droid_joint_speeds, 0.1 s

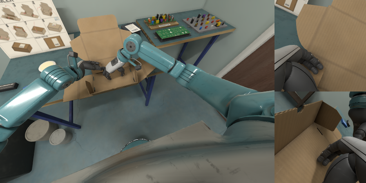R joints 65 19 -50 90 67 -74 -41, 558 -18 798, 18 1 -98, 3 100 2, 58, tips 14 10 124, 20 82 125, 4 85 125. L joints 65 37 -63 108 30 -54 124, 613 50 850, 24 -83 -51, -86 -42 28, 62, tips 15 -8 125, 21 -85 126, 4 -85 125. Torso joints 183. Base. Camera 185 -22 1219, 48 -17 -86, -33 -94 0

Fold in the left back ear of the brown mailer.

[-0.01, 0.00, 0.00, -0.01, 0.00, 0.01, -0.01, 0.37, 0.000, 0.000, 0.000, 0.000, 0.000, 0.000, 0.000, 0.000, 0.000, 0.39, 0.35, -0.02, -0.43, 2.16, 0.24, -1.64, 0.35, 0.000, 0.000, 0.000, 0.000, 0.000, 0.000, 0.000, 0.000, 0.000, 0.002, 0.000, 0.000, 0.00]
